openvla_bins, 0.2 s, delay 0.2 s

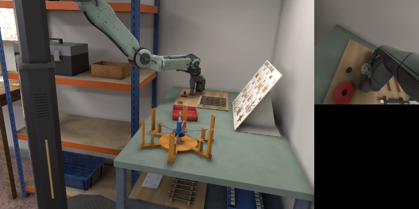R 241 -63 1654, -3 95 32, 52 -26 81, 26, tips 22 25 129, 22 87 130, 8 53 84, -13 49 75. Base. Camera 470, 3 -95 -32

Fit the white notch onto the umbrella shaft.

128 119 125 128 128 128 25 128 128 128 128 128 128 128 128 127 128 128 127 128 128 128
